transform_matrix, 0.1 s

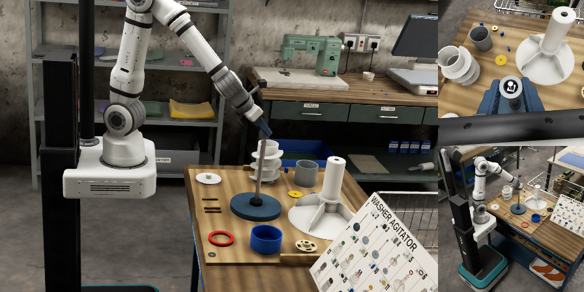R 518 -102 306, 65 21 -73, 31 -95 0, 31. Base. Camera 88 -1752 917, 16 91 -37, 99 -13 9
matrix: 0.694 0.307 0.651 0.518 0.225 -0.952 0.210 -0.102 0.684 0.001 -0.729 0.306; gripper: 0.031
base: 0.000 0.000 0.000

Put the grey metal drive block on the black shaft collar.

matrix: 0.695 0.308 0.649 0.518 0.225 -0.951 0.211 -0.102 0.683 0.000 -0.731 0.281; gripper: 0.025
